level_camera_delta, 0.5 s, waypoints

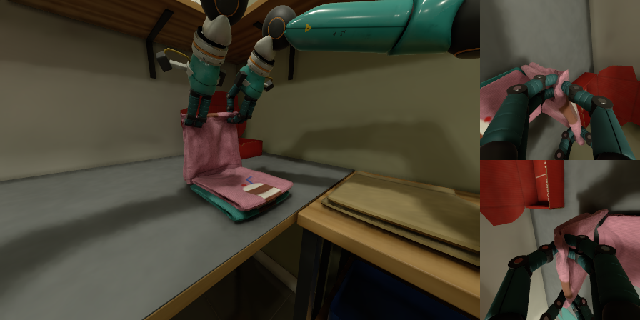R -26 -10 507, -46 73 50, 50 68 -53, 2, tips 0 -7 144, 12 12 145, -12 12 146. L -120 -4 412, -41 73 54, -23 -66 72, 4, tips 0 10 144, 12 -10 146, -12 -12 145. Base. Head -17 14. Camera 190, 0 25 97, 100 0 0

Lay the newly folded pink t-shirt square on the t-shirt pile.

R602605393504500502498t500522487i500484493m500481491 L601605391502500503496t500477487i500519491m500518492 B500500500
